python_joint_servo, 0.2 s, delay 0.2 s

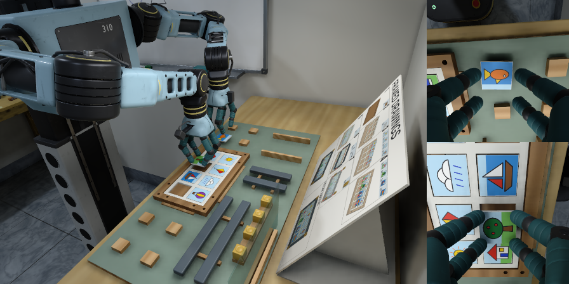R joints 87 4 -107 99 -96 74 97, 338 65 52, 0 -1 -100, -100 0 0, 26, tips 19 -21 131, 19 21 131, -19 21 131, -19 -21 131. L joints 59 73 -80 136 69 -83 -31, 323 233 67, 0 0 -100, 8 100 0, 34, tips 19 25 131, 19 -25 131, -19 -25 131, -19 25 131. Torso joints 698. Base. Camera 720 -497 492, -44 74 -50, 88 47 -9
right.servo_j([1.515, 0.064, -1.872, 1.736, -1.681, 1.286, 1.699])
right.gripper.move(0.026)
right.move_thumb(0.019, -0.021, 0.131)
right.move_index(0.019, 0.021, 0.131)
right.move_middle(-0.019, 0.021, 0.131)
right.move_ring(-0.019, -0.021, 0.131)
left.servo_j([1.025, 1.270, -1.392, 2.377, 1.212, -1.451, -0.535])
left.gripper.move(0.034)
left.move_thumb(0.019, 0.025, 0.131)
left.move_index(0.019, -0.025, 0.131)
left.move_middle(-0.019, -0.025, 0.131)
left.move_ring(-0.019, 0.025, 0.131)
torso.move(0.698)
base.move(0.000, 0.000, 0.000)

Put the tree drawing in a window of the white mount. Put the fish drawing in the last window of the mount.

right.servo_j([1.515, 0.072, -1.874, 1.743, -1.684, 1.283, 1.699])
right.gripper.move(0.011)
right.move_thumb(0.019, -0.012, 0.128)
right.move_index(0.019, 0.006, 0.126)
right.move_middle(-0.019, 0.006, 0.126)
right.move_ring(-0.019, -0.005, 0.126)
left.servo_j([1.026, 1.266, -1.391, 2.377, 1.212, -1.453, -0.531])
left.gripper.move(0.035)
left.move_index(0.019, -0.026, 0.131)
left.move_middle(-0.019, -0.026, 0.131)
left.move_ring(-0.019, 0.026, 0.131)
